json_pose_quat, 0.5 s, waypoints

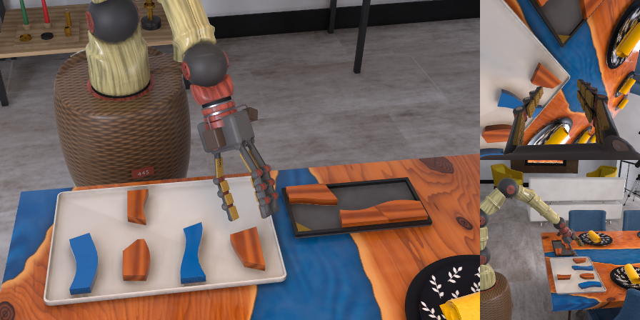R 710 96 887, 58 9 -81, 65 54 53, 77. Base. Camera 1505 -245 1678, -73 30 -62, 37 93 1
{"arm": {"position": [0.710, 0.096, 0.887], "rotation": [0.251, 0.441, 0.842, 0.184], "gripper": 0.077}, "base": [0.000, 0.000, 0.000]}

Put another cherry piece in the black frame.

{"arm": {"position": [0.690, -0.068, 0.885], "rotation": [0.167, 0.225, 0.960, 0.022]}}
